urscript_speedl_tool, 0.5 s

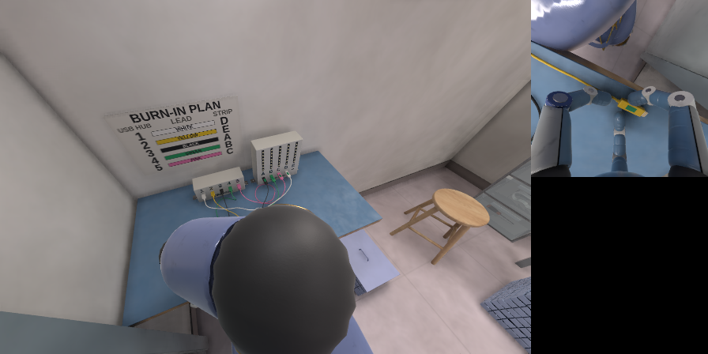R -181 633 139, 1 100 0, -95 0 -32, 27, tips 0 -21 133, 19 11 132, -19 11 132. Base. Camera 1418, 0 73 69, 100 0 0

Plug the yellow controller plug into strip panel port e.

speedl(in_tool([0.001, 0.008, 0.002, 0.00, 0.00, 0.03]), a=5)
rq_move(229)
set_thumb([0.000, 0.012, 0.001])
set_index([-0.013, -0.007, -0.001])
set_middle([0.009, -0.005, -0.001])
set_base([0.000, 0.000, 0.000])
